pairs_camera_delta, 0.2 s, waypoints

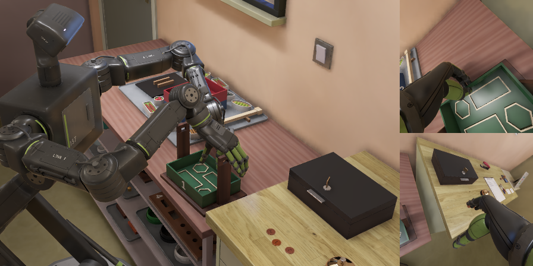R 63 84 1425, -1 85 53, 95 18 -27, 96, tips 15 -12 123, 21 106 124, 4 106 125, -13 107 122, -28 104 102. L 73 116 1791, -27 90 35, -80 0 -60, 1, tips 15 -39 125, 23 -55 125, 6 -54 125, -10 -43 56, -22 -42 51. Base. Camera 1108, 0 -84 -54

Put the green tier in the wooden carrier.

R: position x=+0 y=+0 z=+0 rotation rx=+0.0 ry=+0.0 rz=+0.0 | L: position x=+0 y=+1 z=+1 rotation rx=-0.1 ry=-0.1 rz=+0.2 grip=-1 thumb thumb_x=+0 thumb_y=+1 thumb_z=+0 index index_x=+0 index_y=-1 index_z=+0 middle middle_x=+0 middle_y=+0 middle_z=+0 ring ring_x=+0 ring_y=+1 ring_z=+0 little little_x=+1 little_y=+1 little_z=+0 | base forward=+0 left=+0 turn_left=+0.0
